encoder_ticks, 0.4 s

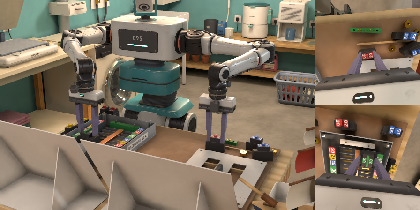R joints 95 -4 -105 48 -76 82 -130, 565 16 81, 1 0 -100, 0 -100 0, 53. L joints 76 88 -81 108 -92 86 -155, 370 465 65, 0 0 -100, -8 100 0, 41. Torso joints 347. Base. Camera 1817 979 749, -83 -44 -34, -46 89 -1
3131,2004,857,2591,1181,2982,567,53,2917,3045,1124,3275,1001,3022,281,41,347,0,0,2048

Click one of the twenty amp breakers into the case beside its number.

3160,2011,860,2608,1201,3002,582,53,2942,3015,1152,3306,1014,3075,338,31,347,0,0,2048
